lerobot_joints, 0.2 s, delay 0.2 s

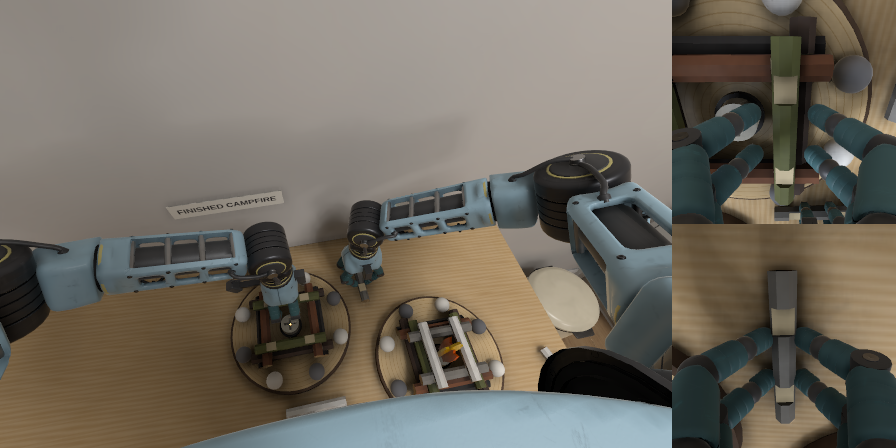R joints 68 32 -111 92 -113 59 -21, 410 -126 777, 0 0 -100, 2 -100 0, 12, tips 19 -14 131, 19 14 131, -19 15 131, -19 -14 131. L joints 66 25 -104 102 -118 73 83, 362 47 828, 0 1 -100, 100 -2 0, 34, tips 18 25 131, 19 -25 131, -19 -25 131, -19 25 131. Torso joints 775. Base. Camera 123 -14 1462, 54 -11 -84, -19 -98 0
{"right_j1.pos": 68.1, "right_j2.pos": 31.8, "right_j3.pos": -111.2, "right_j4.pos": 92.0, "right_j5.pos": -113.0, "right_j6.pos": 59.4, "right_j7.pos": -20.8, "right_grip.pos": 11, "right_thumb_x.pos": 18.7, "right_thumb_y.pos": -14.4, "right_thumb_z.pos": 130.7, "right_index_x.pos": 18.6, "right_index_y.pos": 14.2, "right_index_z.pos": 131.3, "right_middle_x.pos": -18.6, "right_middle_y.pos": 14.6, "right_middle_z.pos": 130.6, "right_ring_x.pos": -18.6, "right_ring_y.pos": -14.1, "right_ring_z.pos": 130.7, "left_j1.pos": 66.0, "left_j2.pos": 25.3, "left_j3.pos": -103.7, "left_j4.pos": 102.4, "left_j5.pos": -117.7, "left_j6.pos": 73.0, "left_j7.pos": 83.1, "left_grip.pos": 30, "left_thumb_x.pos": 18.3, "left_thumb_y.pos": 25.1, "left_thumb_z.pos": 130.9, "left_index_x.pos": 18.6, "left_index_y.pos": -24.7, "left_index_z.pos": 130.7, "left_middle_x.pos": -18.6, "left_middle_y.pos": -24.7, "left_middle_z.pos": 131.0, "left_ring_x.pos": -18.6, "left_ring_y.pos": 24.8, "left_ring_z.pos": 130.7, "t1.pos": 775.3, "forward.pos": 0.0, "left.pos": 0.0, "turn_left.pos": 0.0}

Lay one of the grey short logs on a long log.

{"right_j1.pos": 70.8, "right_j2.pos": 32.2, "right_j3.pos": -110.0, "right_j4.pos": 98.9, "right_j5.pos": -113.1, "right_j6.pos": 63.9, "right_j7.pos": -15.3, "right_grip.pos": 0, "right_thumb_x.pos": 18.7, "right_thumb_y.pos": -2.4, "right_thumb_z.pos": 126.3, "right_index_x.pos": 18.6, "right_index_y.pos": -5.3, "right_index_z.pos": 122.6, "right_middle_x.pos": -18.6, "right_middle_y.pos": -1.7, "right_middle_z.pos": 123.1, "right_ring_x.pos": -18.6, "right_ring_y.pos": 2.9, "right_ring_z.pos": 123.4, "left_j1.pos": 66.3, "left_j2.pos": 25.4, "left_j3.pos": -103.6, "left_j4.pos": 102.8, "left_j5.pos": -117.5, "left_j6.pos": 73.2, "left_j7.pos": 83.2, "left_grip.pos": 31, "left_thumb_x.pos": 18.2, "left_thumb_y.pos": 25.3, "left_thumb_z.pos": 130.8, "left_index_x.pos": 18.6, "left_index_y.pos": -25.4, "left_index_z.pos": 131.2, "left_middle_x.pos": -18.6, "left_middle_y.pos": -25.5, "left_middle_z.pos": 130.9, "left_ring_x.pos": -18.6, "left_ring_y.pos": 25.2, "left_ring_z.pos": 130.6, "t1.pos": 775.3, "forward.pos": -0.2, "left.pos": -0.1, "turn_left.pos": 0.0}
